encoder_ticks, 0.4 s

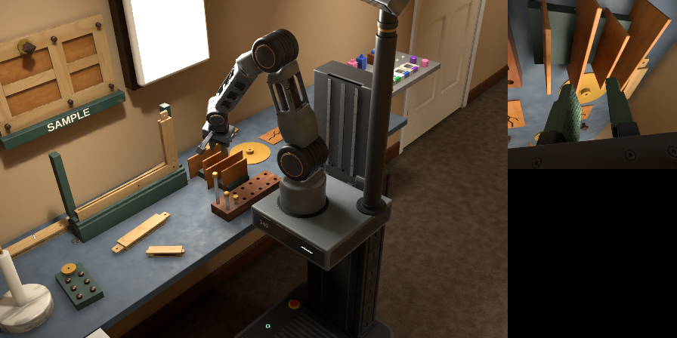R joints 82 10 134 -39 24 -72, 62 -378 989, -21 -33 -92, 42 -88 22, 30. Torso joints 542. Base. Camera 1063 882 1964, -56 -61 -56, -71 70 -5
2986,2156,3567,1604,2318,1233,30,542,0,0,2048

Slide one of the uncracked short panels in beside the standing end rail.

3093,2188,3527,1912,2390,1001,30,542,0,0,2048
